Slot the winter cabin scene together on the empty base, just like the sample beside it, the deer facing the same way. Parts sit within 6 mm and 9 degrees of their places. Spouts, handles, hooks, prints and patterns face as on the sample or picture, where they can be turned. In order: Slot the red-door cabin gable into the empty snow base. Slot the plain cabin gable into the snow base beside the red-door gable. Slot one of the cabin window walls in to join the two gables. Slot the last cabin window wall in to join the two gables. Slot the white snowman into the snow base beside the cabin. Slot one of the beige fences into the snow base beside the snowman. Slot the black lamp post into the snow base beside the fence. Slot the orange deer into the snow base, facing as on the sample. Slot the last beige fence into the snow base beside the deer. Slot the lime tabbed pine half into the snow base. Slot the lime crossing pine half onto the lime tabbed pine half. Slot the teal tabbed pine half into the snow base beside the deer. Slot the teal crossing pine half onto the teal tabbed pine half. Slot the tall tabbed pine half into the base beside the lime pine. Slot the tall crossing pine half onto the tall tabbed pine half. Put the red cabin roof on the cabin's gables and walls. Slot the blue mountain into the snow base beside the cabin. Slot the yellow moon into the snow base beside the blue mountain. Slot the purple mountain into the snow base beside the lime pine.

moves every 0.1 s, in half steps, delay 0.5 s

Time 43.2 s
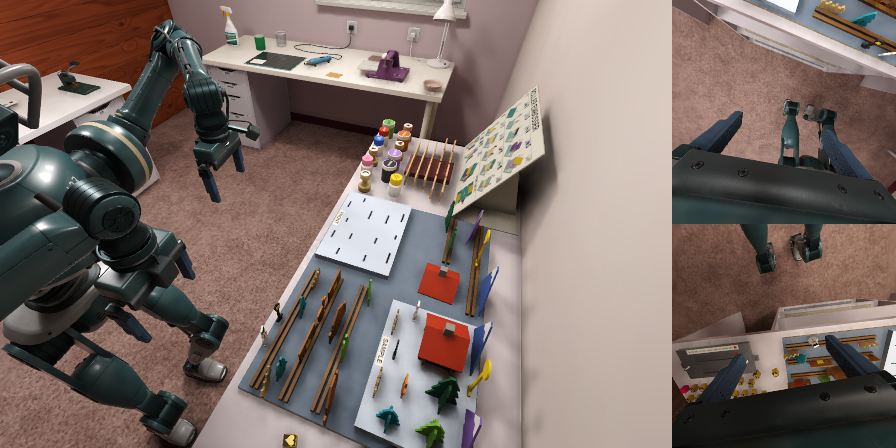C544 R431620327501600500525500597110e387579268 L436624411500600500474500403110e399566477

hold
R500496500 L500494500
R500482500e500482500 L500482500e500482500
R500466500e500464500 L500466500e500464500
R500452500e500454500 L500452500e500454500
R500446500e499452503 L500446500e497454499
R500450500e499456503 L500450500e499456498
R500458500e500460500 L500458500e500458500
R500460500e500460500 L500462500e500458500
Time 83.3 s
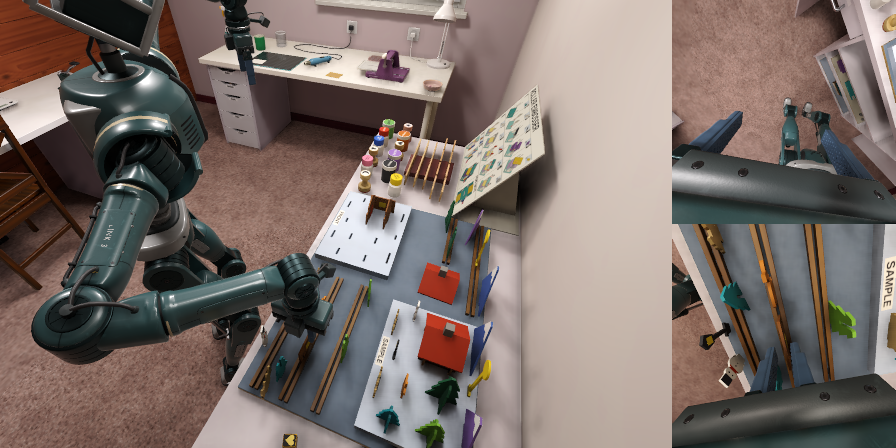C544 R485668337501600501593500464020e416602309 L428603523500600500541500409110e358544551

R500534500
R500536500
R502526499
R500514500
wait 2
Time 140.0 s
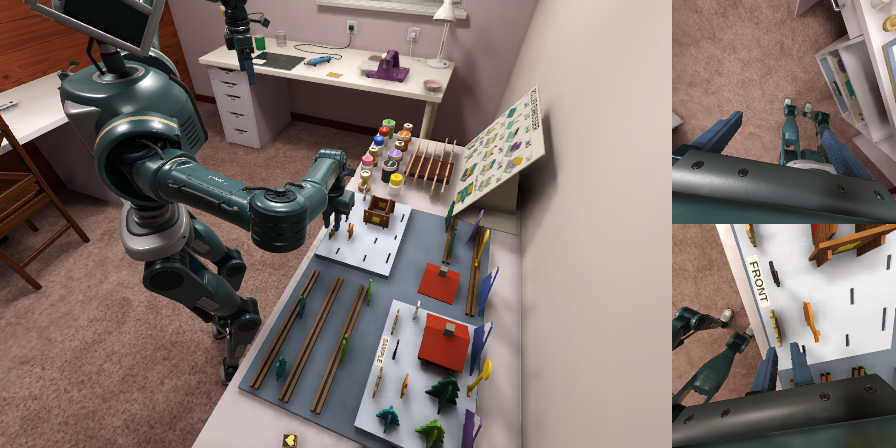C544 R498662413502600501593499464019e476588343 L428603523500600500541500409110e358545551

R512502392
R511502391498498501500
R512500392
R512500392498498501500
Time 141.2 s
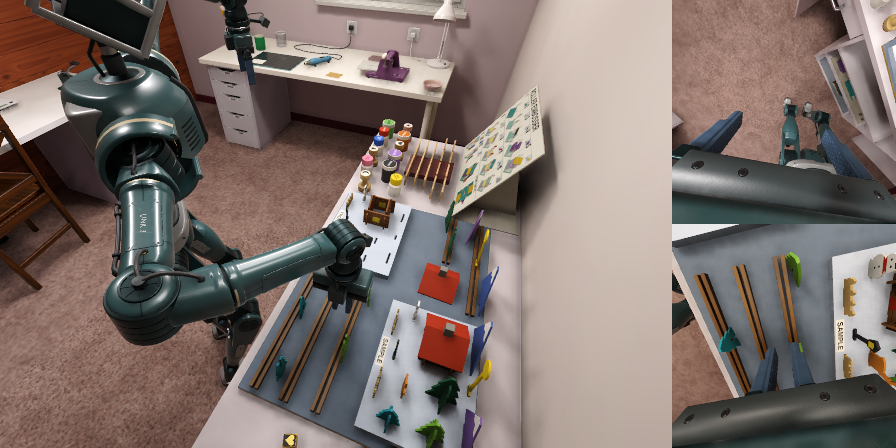C544 R505659345501600501595499468019e437596312 L428603523500600500541500409110e358546551

hold
hold
hold
hold
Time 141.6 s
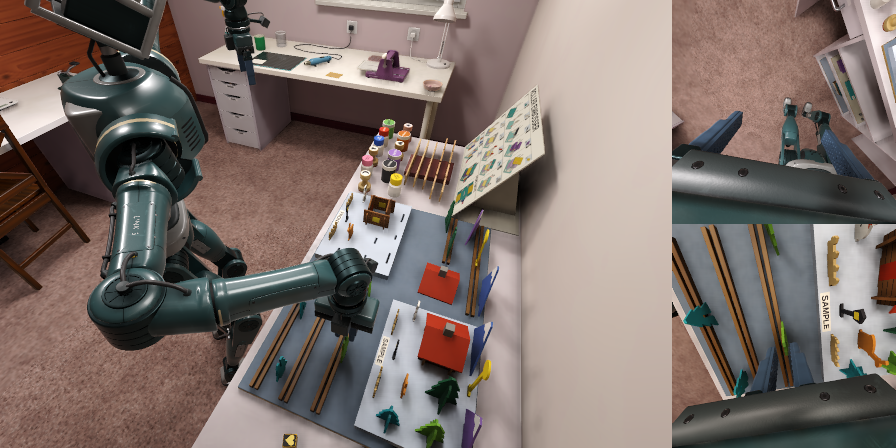C544 R506661334501600501595500468019e435596311 L428603523500600500541500409110e358545551

hold
R499500503
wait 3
R500512500500498500500
R497524499
R497532499
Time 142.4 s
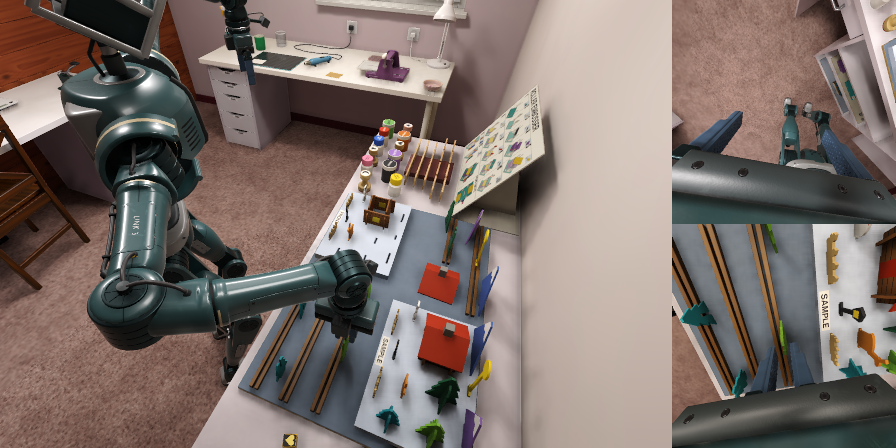C544 R506661335501600501595499468019e435596311 L428603523500600500541500409110e358545551

R500534500
R500528500
R499518498
R500508500
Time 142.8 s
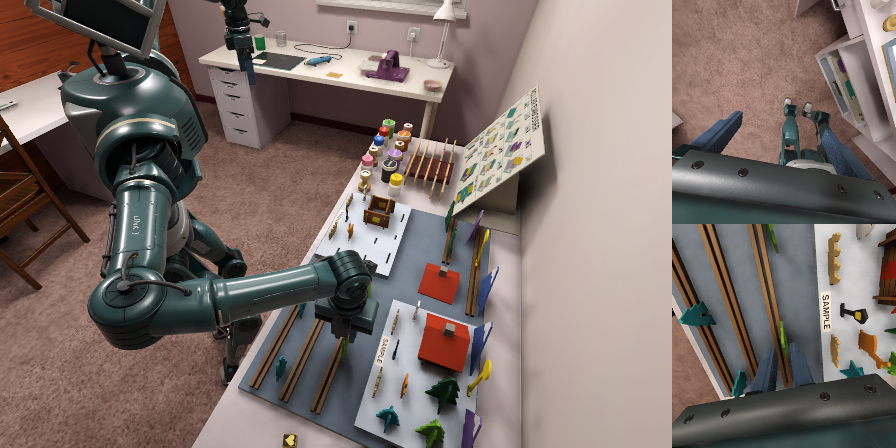C544 R506663335501600501595499469019e435596311 L428603523500600500541500409110e358545551

hold
R500500500
R500500500500500500481
hold
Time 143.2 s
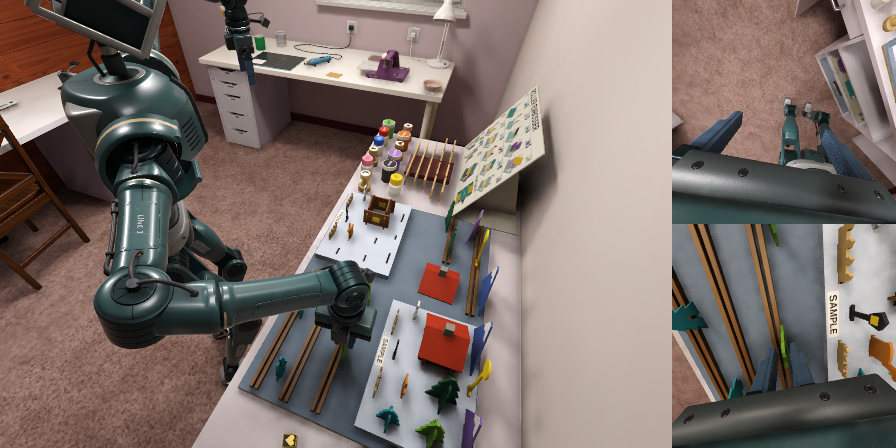C544 R506669335501600501595499469019e436596312 L428603523500600500541500409110e358545551

hold
hold
hold
hold
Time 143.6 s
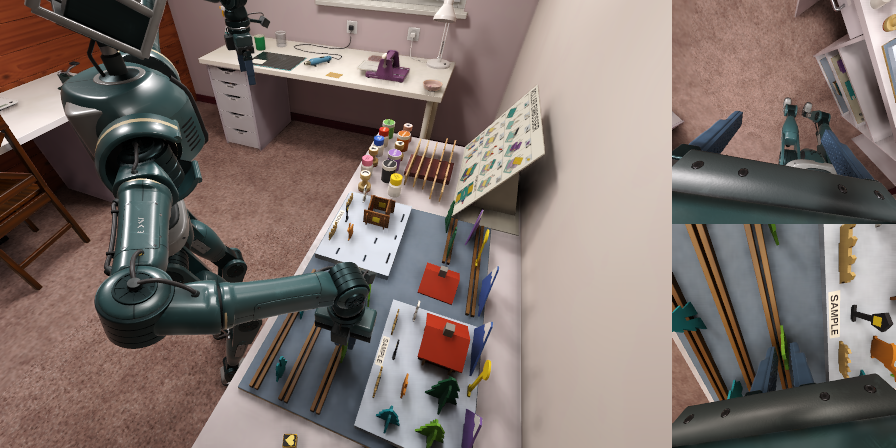C544 R506669335501600501595499469013e436596312 L428603523500600500541500409110e358545551

R498482501
R500466507
R505464532
R512472558
R521482584498502501500
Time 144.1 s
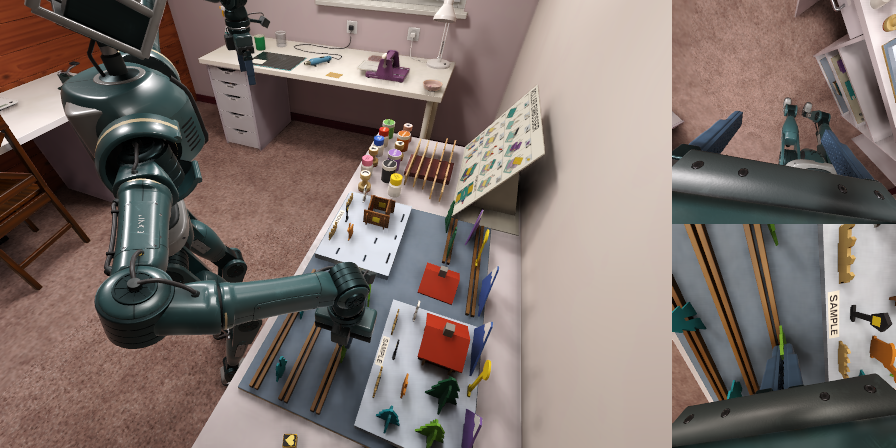C544 R506669335501600501595499469003e436596312 L428603523500600500541500409110e358545551

R523490599
R523494608500502500500e567484534
R523496608502502499500e570482537
R523496608502502499500e572478545 Le500494500
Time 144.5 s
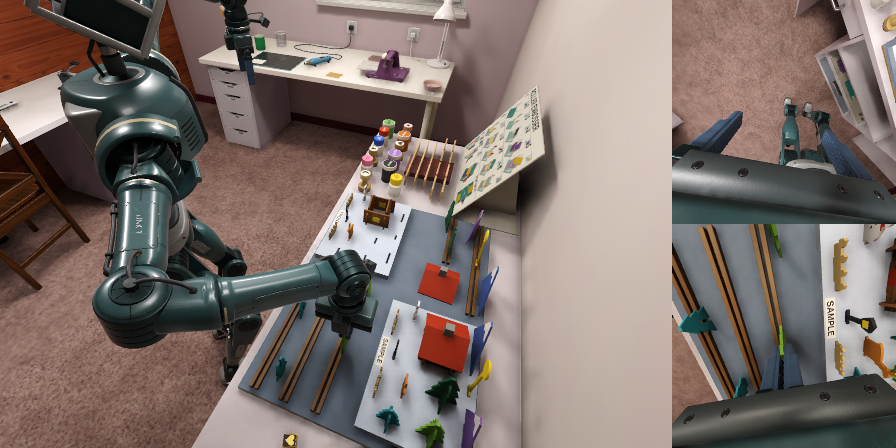C544 R507663341501600501595499469003e438595313 L428603523500600500541500409110e358545551

R522498606501502502500
R525494606502504499500
R522498606
R521498600500502500500
